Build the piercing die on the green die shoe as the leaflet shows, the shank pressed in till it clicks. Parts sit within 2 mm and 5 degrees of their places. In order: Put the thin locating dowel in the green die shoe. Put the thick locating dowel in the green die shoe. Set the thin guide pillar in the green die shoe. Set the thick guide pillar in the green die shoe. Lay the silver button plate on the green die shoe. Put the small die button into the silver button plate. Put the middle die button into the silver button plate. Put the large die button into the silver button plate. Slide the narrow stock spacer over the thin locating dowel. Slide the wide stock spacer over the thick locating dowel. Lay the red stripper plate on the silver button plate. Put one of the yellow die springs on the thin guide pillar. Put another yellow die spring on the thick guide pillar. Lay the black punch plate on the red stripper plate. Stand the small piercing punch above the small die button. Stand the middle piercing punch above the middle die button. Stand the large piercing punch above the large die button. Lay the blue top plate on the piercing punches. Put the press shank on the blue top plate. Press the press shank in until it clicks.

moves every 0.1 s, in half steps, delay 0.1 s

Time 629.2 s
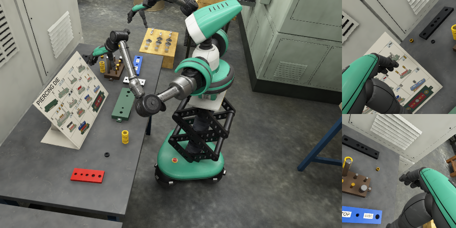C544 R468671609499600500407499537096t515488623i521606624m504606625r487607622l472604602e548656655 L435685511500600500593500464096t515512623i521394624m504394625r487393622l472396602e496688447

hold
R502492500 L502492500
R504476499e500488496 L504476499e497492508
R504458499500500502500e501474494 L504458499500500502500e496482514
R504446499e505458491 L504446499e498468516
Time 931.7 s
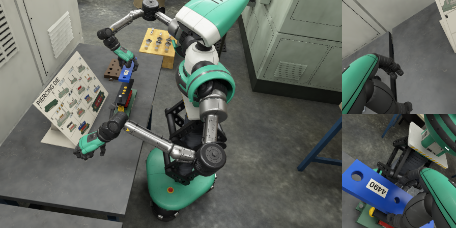C544 R462700529500600501599500489049t515517624i524581625m506582625r490543556l478542551e486642592 L447701386500600500599500515055t515488624i524419626m506418626r490460566l479461559e552669367

R494502415498502500500
R498504421
R499510443500502502500e479496455
R498514469
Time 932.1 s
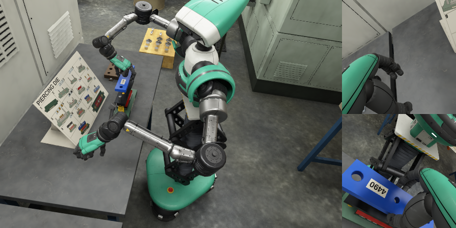C544 R460702509501600501599500488049t515517624i524581625m506582625r490543556l478542551e477642576 L447701386500600500599500515055t515488624i524419626m506418626r490460566l479461559e552669367

R499508490
hold
hold
R500496500
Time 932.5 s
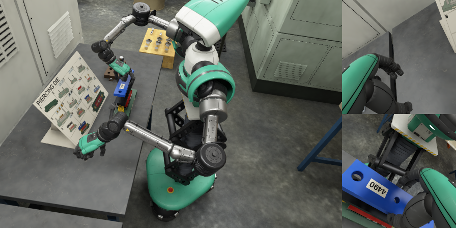C544 R460704506500600501599500488049t515517624i524581625m506582625r490543556l478542551e476642575 L447701386500600500599500515055t515488624i524419626m506418626r490460566l479461559e552669367

R500496500498500500500
R500498500498502500500
R502502500498502502500
R502508500
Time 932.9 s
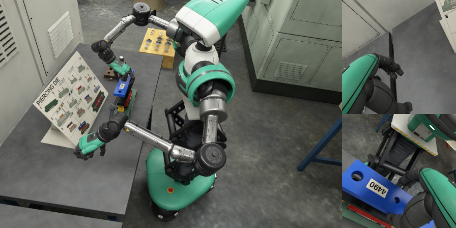C544 R460704506500600500599500487049t515517624i524581625m506582625r490543556l478542551e476642575 L447701386500600500599500515055t515488624i524419626m506418626r490460566l479461559e552669367

R500514500498500500500
R500512500
R500508500
R502506500
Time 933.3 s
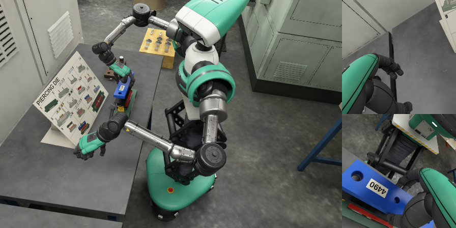C544 R460707506499600498599500487049t515517624i524581625m506582625r490543556l478542551e476644576 L447701386500600500599500515055t515488624i524419626m506418626r490460566l479461559e552669367

R502506500
R502504500
R500500500
R500498500
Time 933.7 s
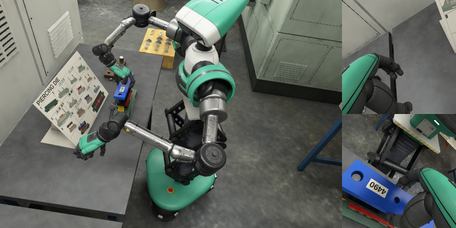C544 R460709506499600498599500487049t515517624i524581625m506582625r490543556l478542551e476644576 L447701386500600500599500515055t515488624i524419626m506418626r490460566l479461559e552669367

hold
hold
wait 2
R502498500502500502500
R502502500
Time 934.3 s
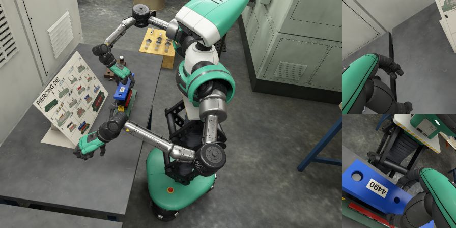C544 R460709506499600498599501487049t515517624i524581625m506582625r490543556l478542551e476645576 L447701386500600500599500515055t515488624i524419626m506418626r490460566l479461559e552669367

R502504500
R500508500
R500510500
R502510500
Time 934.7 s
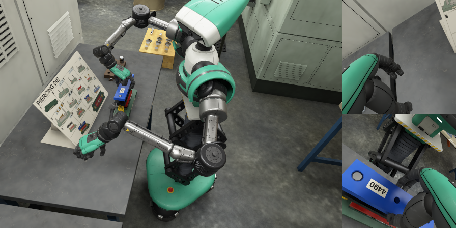C544 R460711506498600499599501487049t515517624i524581625m506582625r490543556l478542551e476645575 L447701386500600500599500515055t515488624i524419626m506418626r490460566l479461559e552669367

R502510500
R502508500
R500504500
R500500500
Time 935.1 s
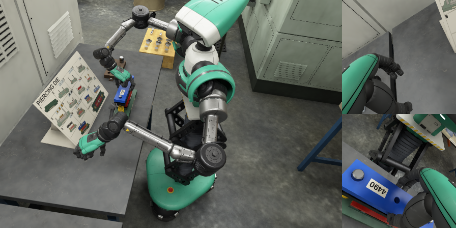C544 R460714506498600499599501487049t515517624i524581625m506582625r490543556l478542551e475646575 L447701386500600500599500515055t515488624i524419626m506418626r490460566l479461559e552669367

hold
hold
R502498502498498500500
hold
R502500500
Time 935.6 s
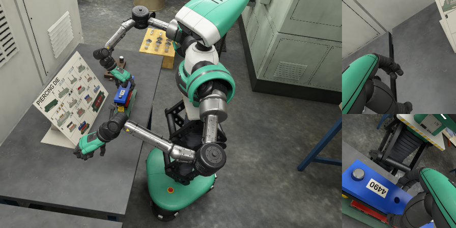C544 R460714507499600499599501487049t515517624i524581625m506582625r490543556l478542551e475647575 L447701386500600500599500515055t515488624i524419626m506418626r490460566l479461559e552669367

R502504500
R502506500
R500506500
R500504500
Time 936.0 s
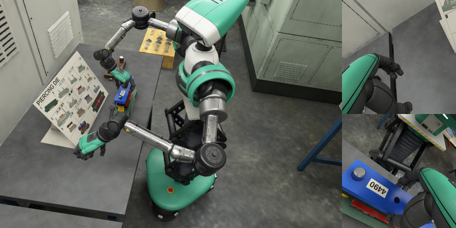C544 R460716507499600498599501488049t515517624i523581625m506582625r490543556l478542551e475647575 L447701386500600500599500515055t515488624i524419626m506418626r490460566l479461559e552669367

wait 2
R500506500t503535489i499481497m500482495
R500504500t501512498i500494500m500494499
Rt500499500i500501500m500501500
R500502502t500499500
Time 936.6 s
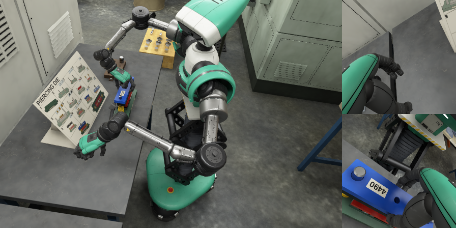C544 R460716506499600498599501488051t515516624i524582625m506582625r490543556l478542551e475647575 L448701386500600500599500515055t515488624i524419626m506418626r490460566l479461559e552669367

R500500502t500499500i500502500m500502500
R500496502t500499500i500502500m500502500
R500482504500498500500t500495500i500506500m500505500r500499501l500499501
R498464514500494498500t500488499i500509500m500510500r500499502l501497503
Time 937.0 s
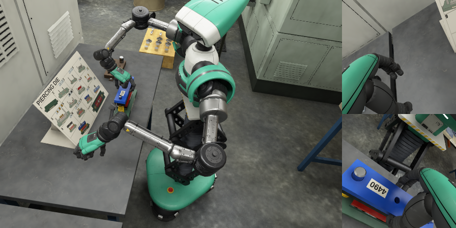C544 R460715507499600498599501488056t515514624i524585625m506585625r490543556l478542551e475647575 L447701386500600500599500515055t515488624i524419626m506418626r490460566l479461559e552669367

R493450541500484498500t500491500i500507500m500507500r500498506l500498505
R486446569500474500500t500495500i500502500m500503500r500499504
R481450586500466500500i500498500m500498500r500497504l500500503
R483454593502464500500t500501500i500496500m500496500r500499505e524478535 Le500502500
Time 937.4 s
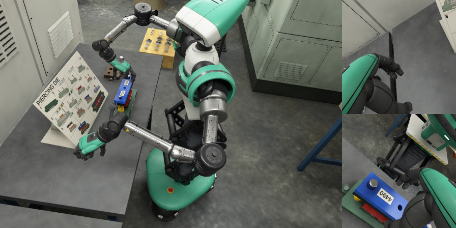C544 R458705517499600498600501502073t515504624i524592625m506592625r490541561l478539556e478644580 L447701386500600500599500515055t515488624i524419626m506418626r490460566l479461559e552669367

R483458593502464500500l501500502e524474533
R481460590502464498500e527466529
R481466590502464498500l501500502e529456526
R481474592502464500500r500500501l500500502e529468528
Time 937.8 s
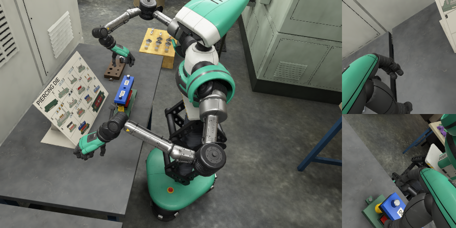C544 R454696537500600498596501528068t515505624i524588625m506589625r490540565l479539558e483638588 L447701386500600500599500515055t515488624i524419626m506418626r490460566l479461559e552669367

R483486593502464500500e530482532
R483498593502464500500e529484528
R481508592502464500500e529488528
R481516592502464500500e529492528
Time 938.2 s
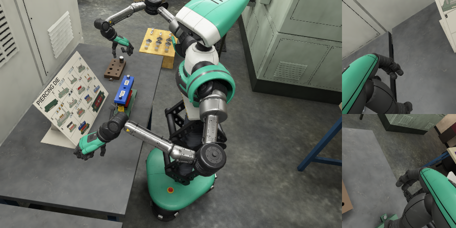C544 R451694557500600498585501553068t515505624i524588625m506589625r490540566l478539559e490633594 L447701386500600500599500515055t515488624i524419626m506418626r490460566l479461559e552669367

R483530593502464500500
R483538591502464500500
R481548590502464500500
R481554590502464500500
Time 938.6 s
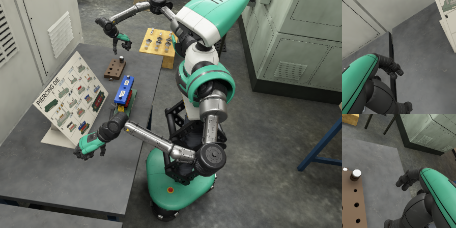C544 R447700576500600499568501573068t515505624i524588625m506589625r490540566l478539559e497635601 L447701386500600500599500515055t515488624i524419626m506418626r490460566l479461559e552669367

R481558588502464502500
R481558586502464502500
R484556583502468502500e531544530
R485554573502472502500e529548528
